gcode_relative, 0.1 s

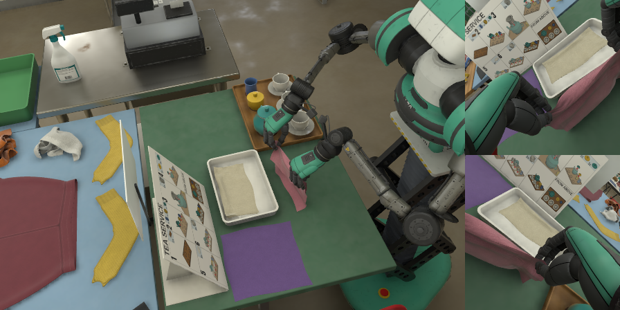R 441 -197 133, -1 7 -100, 99 16 0, 0, tips 16 44 122, 22 57 125, 4 56 124, -13 52 122, -28 55 109. L 420 -17 147, 1 -5 -100, -100 5 -1, 0, tips 15 -33 124, 20 -48 125, 4 -47 125, -13 -47 122, -27 -49 110. Base. Camera 759 861 1282, -10 -67 -73, -97 22 -7

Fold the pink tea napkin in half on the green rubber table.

T1 G91 G1 X0.0 Y0.0 Z0.0 A0.0 B0.0 C0.0 S0.3
